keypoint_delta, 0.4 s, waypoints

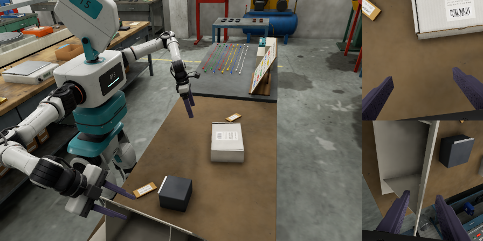R -200 638 528, 58 78 23, 37 -50 78, 50. L 20 739 1256, 23 97 -2, -10 0 -100, 116. Base. Camera 1700, -3 54 84, 100 5 0

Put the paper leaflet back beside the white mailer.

R510514504504494508496505491 L476471586495502502489501502 B500500500
